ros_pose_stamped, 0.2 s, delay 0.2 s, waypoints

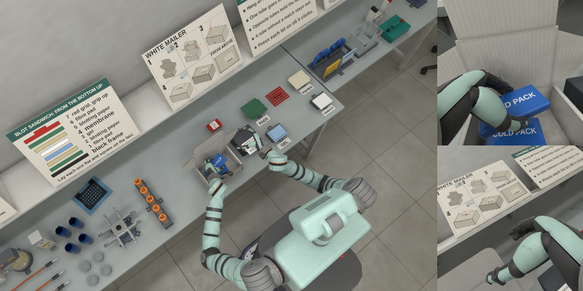R 532 -79 1102, 71 66 -24, 69 -72 8, 70, tips 12 -2 105, 18 80 105, 3 80 105. L 560 38 914, 22 -59 -78, -97 -23 -10, 51, tips 13 -11 104, 17 -76 107, 4 -74 106. Base. Camera 36 351 2524, 34 -22 -92, -61 -79 -4
right_pose: {position: {x: 0.5324, y: -0.0787, z: 1.1020}, orientation: {x: -0.721, y: -0.319, z: -0.582, w: 0.199}}
right_gripper: {position: 0.0698}
right_thumb: {thumb_x: 0.0123, thumb_y: -0.0023, thumb_z: 0.1045}
right_index: {index_x: 0.0176, index_y: 0.0803, index_z: 0.1052}
right_middle: {middle_x: 0.0035, middle_y: 0.0800, middle_z: 0.1048}
left_pose: {position: {x: 0.5599, y: 0.0381, z: 0.9135}, orientation: {x: 0.729, y: -0.597, z: 0.288, w: 0.170}}
left_gripper: {position: 0.0511}
left_thumb: {thumb_x: 0.0132, thumb_y: -0.0111, thumb_z: 0.1042}
left_index: {index_x: 0.0171, index_y: -0.0756, index_z: 0.1073}
left_middle: {middle_x: 0.0039, middle_y: -0.0740, middle_z: 0.1056}
base: {forward: 0.0000, left: 0.0000, turn_left: 0.000}

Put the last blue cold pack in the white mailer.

right_pose: {position: {x: 0.5319, y: -0.0785, z: 1.1023}, orientation: {x: -0.721, y: -0.319, z: -0.582, w: 0.199}}
right_gripper: {position: 0.0703}
right_thumb: {thumb_x: 0.0125, thumb_y: -0.0027, thumb_z: 0.1044}
right_index: {index_x: 0.0175, index_y: 0.0804, index_z: 0.1052}
right_middle: {middle_x: 0.0035, middle_y: 0.0802, middle_z: 0.1048}
left_pose: {position: {x: 0.5561, y: 0.0432, z: 0.8783}, orientation: {x: 0.659, y: -0.681, z: 0.262, w: 0.183}}
left_gripper: {position: 0.0364}
left_thumb: {thumb_x: 0.0126, thumb_y: -0.0266, thumb_z: 0.1025}
left_index: {index_x: 0.0166, index_y: -0.0724, index_z: 0.1080}
left_middle: {middle_x: 0.0038, middle_y: -0.0611, middle_z: 0.1031}
